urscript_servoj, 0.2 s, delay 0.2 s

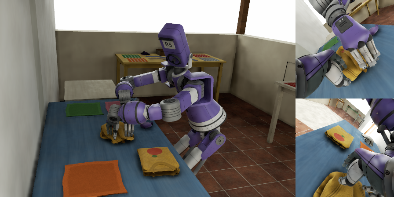R joints 105 17 -84 99 81 -58 -11, 436 121 859, 0 -2 -100, 2 100 -2, 35, tips 15 22 124, 21 72 126, 4 72 126, -13 72 122. L joints 115 49 -97 86 126 -56 -68, 530 137 860, 0 -9 -100, -1 100 -9, 36, tips 15 -22 125, 21 -72 125, 4 -72 125, -13 -73 122. Torso joints 370. Base. Camera 746 1501 1560, -27 -91 -32, -96 27 5
servoj([1.8249, 0.3039, -1.4727, 1.7221, 1.4151, -1.0051, -0.1858]) # right
rq_move(162) # right
set_thumb([0.015, 0.022, 0.124]) # right
set_index([0.021, 0.072, 0.126]) # right
set_middle([0.004, 0.072, 0.126]) # right
set_ring([-0.013, 0.072, 0.122]) # right
servoj([2.0100, 0.8492, -1.7005, 1.4994, 2.2048, -0.9783, -1.1806]) # left
rq_move(161) # left
set_thumb([0.015, -0.022, 0.125]) # left
set_index([0.021, -0.072, 0.125]) # left
set_middle([0.004, -0.072, 0.125]) # left
set_ring([-0.013, -0.073, 0.122]) # left
set_torso([0.370])
set_base([0.000, 0.000, 0.0000])

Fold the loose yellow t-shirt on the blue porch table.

servoj([1.8219, 0.2796, -1.4801, 1.6964, 1.4164, -1.0121, -0.1989]) # right
set_middle([0.004, 0.071, 0.125]) # right
servoj([1.9958, 0.8407, -1.6956, 1.4835, 2.2100, -0.9901, -1.2081]) # left
